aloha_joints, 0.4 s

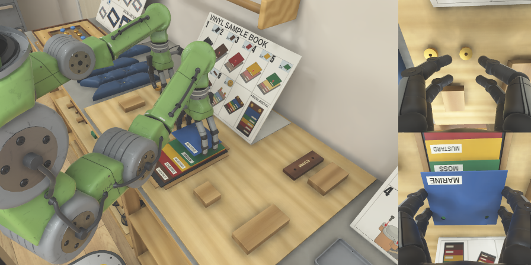R joints -27 6 62 41 124 142 61, 515 25 847, 0 -1 -100, -1 100 -1, 114, tips 18 -65 148, 18 65 148, -18 65 148, -18 -65 148. L joints 13 8 76 15 43 -124 117, 571 314 843, 0 0 -100, -5 -100 0, 40, tips 18 28 146, 18 -28 146, -18 -27 146, -18 28 146. Torso joints 640. Base. Camera 120 -510 1447, 45 60 -66, 81 -59 2
[0.233, 0.148, 1.334, 0.256, 0.753, -2.157, 2.041, 0.32, 0.018, 0.028, 0.146, 0.018, -0.028, 0.146, -0.018, -0.027, 0.146, -0.018, 0.028, 0.146, -0.476, 0.107, 1.088, 0.721, 2.169, 2.480, 1.070, 0.90, 0.018, -0.065, 0.148, 0.018, 0.065, 0.148, -0.018, 0.065, 0.148, -0.018, -0.065, 0.148, 0.640, 0.000, 0.000, 0.000]

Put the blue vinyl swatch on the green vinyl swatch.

[0.233, 0.145, 1.340, 0.255, 0.755, -2.160, 2.044, 0.32, 0.018, 0.029, 0.146, 0.018, -0.028, 0.146, -0.018, -0.028, 0.146, -0.018, 0.028, 0.147, -0.459, 0.198, 1.014, 0.684, 2.195, 2.445, 1.080, 0.78, 0.018, -0.040, 0.150, 0.018, 0.027, 0.150, -0.018, 0.027, 0.150, -0.018, -0.026, 0.149, 0.640, 0.000, 0.000, 0.000]
